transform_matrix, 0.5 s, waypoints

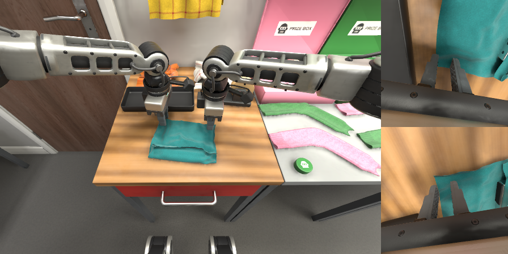R 460 -63 830, 0 0 -100, -100 8 0, 22. L 477 88 829, -1 0 -100, -99 15 1, 22. Base. Head 0 52. Camera 115 0 1248, 62 0 -79, 0 -100 0
right matrix: -0.084 -0.996 0.001 0.460 -0.996 0.084 0.000 -0.063 0.000 -0.001 -1.000 0.830; gripper: 0.022
left matrix: -0.151 -0.989 -0.006 0.477 -0.989 0.151 -0.001 0.088 0.002 0.005 -1.000 0.829; gripper: 0.022
base: 0.000 0.000 0.000
head: 0.000 0.908

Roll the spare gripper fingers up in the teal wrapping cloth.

right matrix: -0.086 -0.996 0.001 0.460 -0.996 0.086 -0.001 -0.062 0.001 -0.001 -1.000 0.814
left matrix: -0.152 -0.988 -0.004 0.477 -0.988 0.152 -0.001 0.089 0.002 0.004 -1.000 0.813
